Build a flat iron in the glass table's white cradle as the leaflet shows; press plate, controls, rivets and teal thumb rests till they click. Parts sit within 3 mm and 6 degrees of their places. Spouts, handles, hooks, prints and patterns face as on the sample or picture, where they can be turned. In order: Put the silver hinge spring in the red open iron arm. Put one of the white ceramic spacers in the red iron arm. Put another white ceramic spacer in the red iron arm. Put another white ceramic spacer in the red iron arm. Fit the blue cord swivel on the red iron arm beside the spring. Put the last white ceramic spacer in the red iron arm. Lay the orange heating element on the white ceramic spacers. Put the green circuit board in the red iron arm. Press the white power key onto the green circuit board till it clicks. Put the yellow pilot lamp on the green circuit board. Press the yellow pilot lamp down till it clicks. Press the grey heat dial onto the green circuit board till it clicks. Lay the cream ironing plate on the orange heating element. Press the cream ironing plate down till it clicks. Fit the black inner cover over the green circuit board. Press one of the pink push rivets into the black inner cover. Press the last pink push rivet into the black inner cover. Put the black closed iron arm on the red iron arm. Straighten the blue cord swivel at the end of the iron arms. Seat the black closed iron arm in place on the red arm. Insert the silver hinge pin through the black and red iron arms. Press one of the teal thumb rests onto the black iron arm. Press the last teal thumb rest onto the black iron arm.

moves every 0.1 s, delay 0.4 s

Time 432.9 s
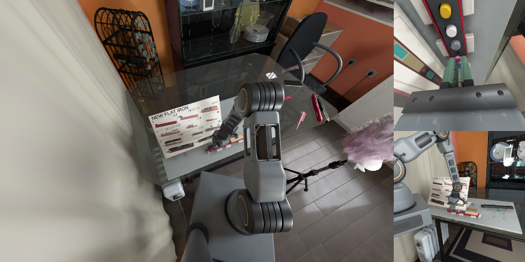C557 R532691346475596490538500408009e545563321 E512558

hold
hold
R500504500
R500507500
R499510500
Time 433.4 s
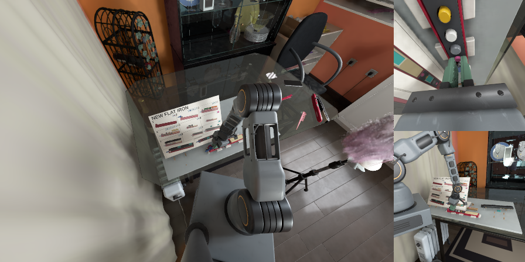C557 R532693346475596489538500408009e545565323 E512558

R499512499
R499513499
R499512499
R499509499
R499505499
R500503500
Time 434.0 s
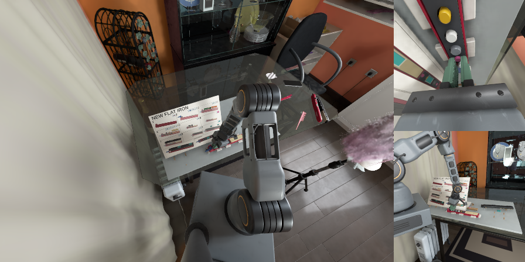C557 R532694347475596490538500408009e545566324 E512558

R500501500
hold
hold
R500501500500500500510
R500501500500500500506
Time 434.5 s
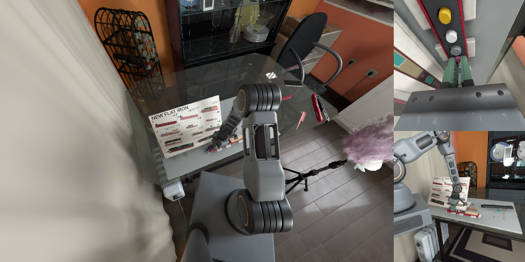C557 R532693346475596490538500408009e545565323 E512558

hold
hold
hold
hold
hold
hold
